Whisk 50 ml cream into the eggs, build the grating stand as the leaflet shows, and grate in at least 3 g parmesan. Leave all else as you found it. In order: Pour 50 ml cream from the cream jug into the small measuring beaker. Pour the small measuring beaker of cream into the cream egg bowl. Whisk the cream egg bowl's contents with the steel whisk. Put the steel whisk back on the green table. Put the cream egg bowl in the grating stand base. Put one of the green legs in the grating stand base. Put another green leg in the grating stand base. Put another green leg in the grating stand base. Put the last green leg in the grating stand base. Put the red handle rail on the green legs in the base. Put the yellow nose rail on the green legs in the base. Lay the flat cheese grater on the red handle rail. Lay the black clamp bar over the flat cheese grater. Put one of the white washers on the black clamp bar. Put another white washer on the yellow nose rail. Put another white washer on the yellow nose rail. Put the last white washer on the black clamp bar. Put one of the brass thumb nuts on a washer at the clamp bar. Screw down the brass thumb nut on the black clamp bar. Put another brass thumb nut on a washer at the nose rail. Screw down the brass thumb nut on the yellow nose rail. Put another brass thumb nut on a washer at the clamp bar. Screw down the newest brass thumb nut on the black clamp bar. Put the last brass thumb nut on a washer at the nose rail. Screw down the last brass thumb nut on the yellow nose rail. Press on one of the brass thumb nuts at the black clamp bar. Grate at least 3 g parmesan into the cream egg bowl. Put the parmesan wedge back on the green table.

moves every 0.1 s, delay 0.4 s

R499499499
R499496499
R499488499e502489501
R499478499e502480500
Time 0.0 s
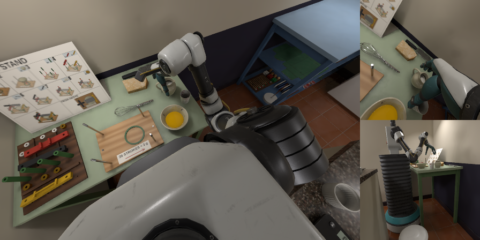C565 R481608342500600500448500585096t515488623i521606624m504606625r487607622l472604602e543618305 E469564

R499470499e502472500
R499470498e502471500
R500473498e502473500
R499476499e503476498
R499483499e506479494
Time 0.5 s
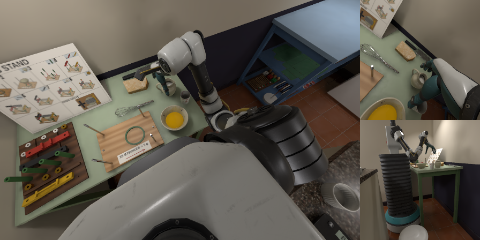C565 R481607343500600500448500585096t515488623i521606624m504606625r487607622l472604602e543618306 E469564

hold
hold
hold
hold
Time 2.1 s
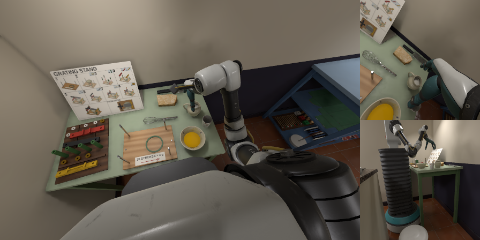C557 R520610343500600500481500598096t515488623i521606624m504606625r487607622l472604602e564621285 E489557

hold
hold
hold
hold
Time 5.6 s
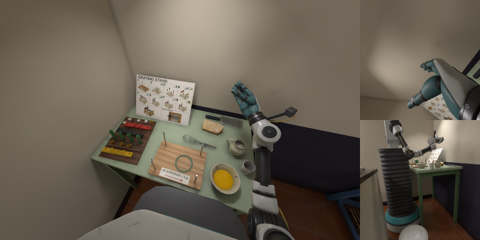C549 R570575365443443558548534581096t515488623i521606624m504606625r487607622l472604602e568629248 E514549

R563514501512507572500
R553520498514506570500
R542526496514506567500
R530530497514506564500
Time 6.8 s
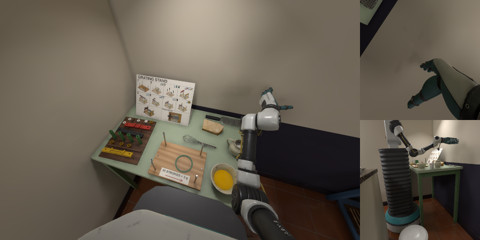C549 R625603369592518534465502594096t515488623i521606624m504606625r487607622l472604602e559623266 E514549

R471514504500501532500
R471511503499501527500
R473509503499501523500
R476506502498501520500
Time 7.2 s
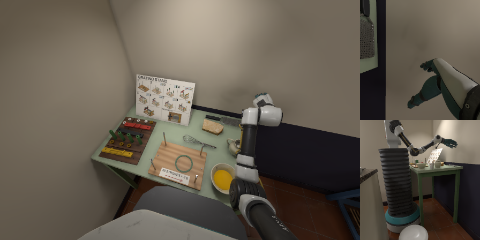C549 R614615372571562533473481594096t515488623i521606624m504606625r487607622l472604602e558621269 E514549

R480504501498500516500
R485502500499500512500
R489500499499500508500
R494499499
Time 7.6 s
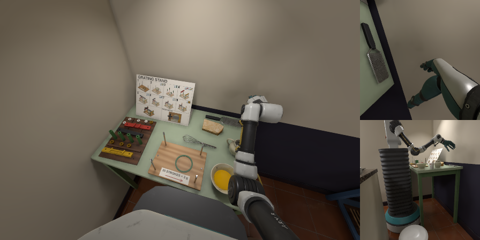C549 R605620373550581531480476595096t515488623i521606624m504606625r487607622l472604602e557620271 E514549

R496498499500500502500
hold
R499498499
hold
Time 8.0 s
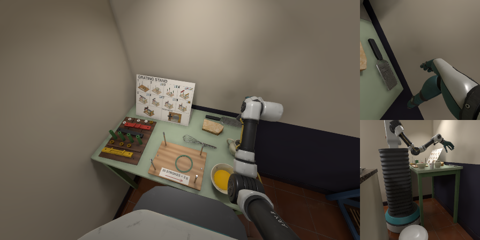C549 R599622373538588529484475596096t515488623i521606624m504606625r487607622l472604602e556620272 E514549

hold
hold
hold
R498496499
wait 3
R500508502496500501500
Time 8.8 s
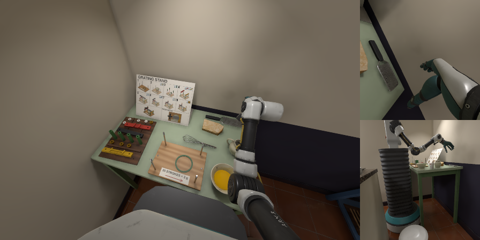C549 R599622373537588529485475595096t515488623i521606624m504606625r487607622l472604602e556620272 E514549

R501518504492500502500
R502525506489500503500
R502525506489500503500
R501516504493500503500
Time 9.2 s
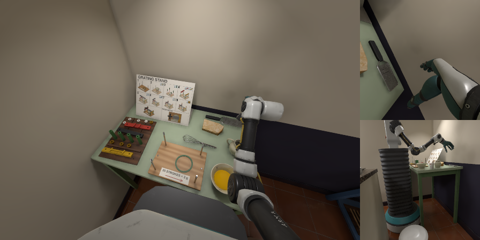C549 R599621373537588529485475595096t515488623i521606624m504606625r487607622l472604602e556619272 E514549

hold
hold
hold
hold
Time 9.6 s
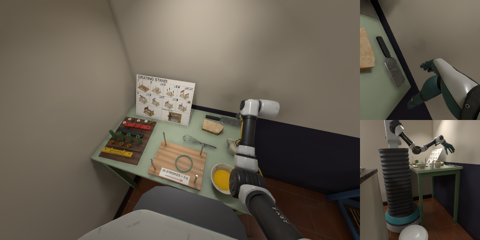C549 R600632375533593516485488598096t515488623i521606624m504606625r487607622l472604602e558616276 E514549

B499502498
B496508494
B491517487
R496496499500500499500 B486526480
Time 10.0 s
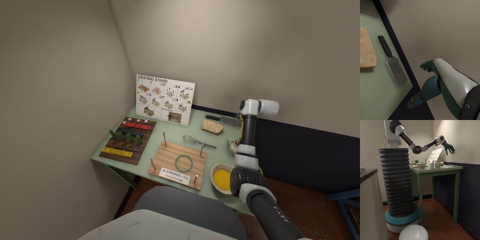C549 R600632375532593516486488598096t515488623i521606624m504606625r487607622l472604602e558616277 E514549

B482534474
R495496498 B478541469
B476546465
B475550462
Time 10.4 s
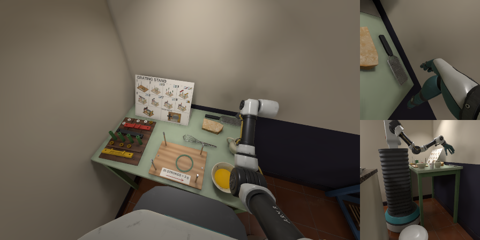C549 R598632375532593516485488598096t515488623i521606624m504606625r487607622l472604602e555616276 E514549

B475550461
B475549462
B476546464
B478542467
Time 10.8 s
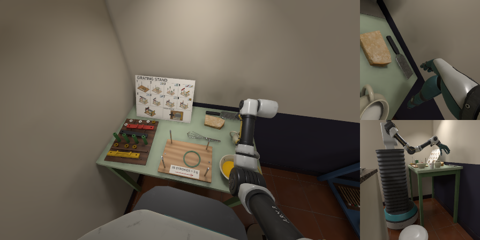C549 R599631375533593516485488598096t515488623i521606624m504606625r487607622l472604602e558616277 E514549

B481537471
B485530477
B489521484
B494511491
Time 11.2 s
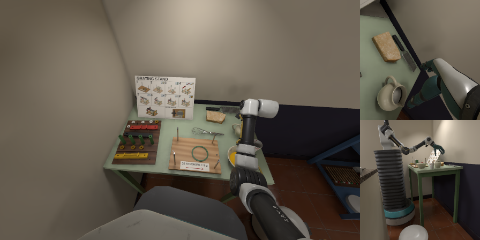C549 R600632375533593516485488598096t515488623i521606624m504606625r487607622l472604602e561616278 E514549

hold
hold
hold
hold
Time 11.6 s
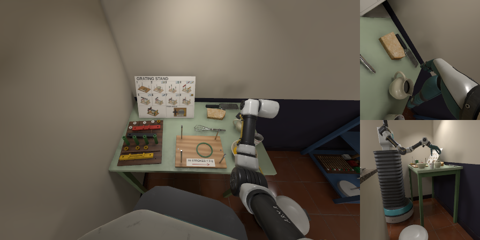C549 R601631375533593516485488598096t515488623i521606624m504606625r487607622l472604602e561616277 E514549

hold
hold
hold
hold
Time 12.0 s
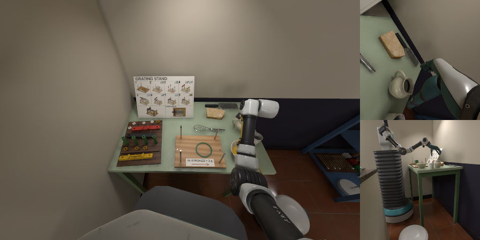C549 R600632375533593516485488598096t515488623i521606624m504606625r487607622l472604602e558616276 E514549

hold
hold
hold
R501517506493500502500
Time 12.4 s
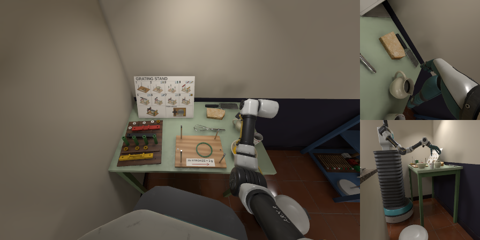C549 R600632375533593516485488598096t515488623i521606624m504606625r487607622l472604602e558616277 E514549

R503534513487500504500
R504534512488500504500
R502516506
hold
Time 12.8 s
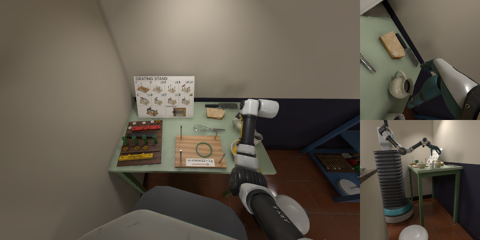C549 R600632375533593516485488598096t515488623i521606624m504606625r487607622l472604602e558616277 E514549

hold
R498497498500500500500
hold
R500503500
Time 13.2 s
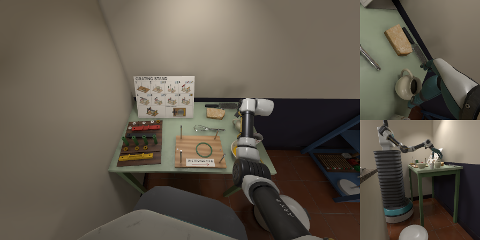C549 R601643378529596504486500599096t515488623i521606624m504606625r487607622l472604602e560610282 E514549

R504515500
R507526499
R509530499
R508527500
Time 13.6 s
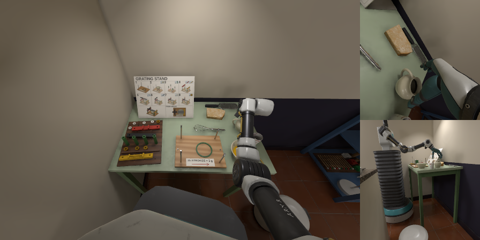C549 R601642378529596504486500599096t515488623i521606624m504606625r487607622l472604602e561610282 E514549

R507522500
R504517500
R503514500
R502510500
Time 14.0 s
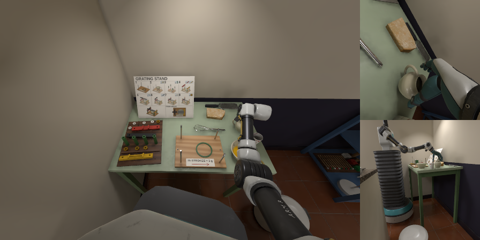C549 R604653378529596504486500599096t515488623i521606624m504606625r487607622l472604602e562610281 E514549

R501505499
hold
hold
hold
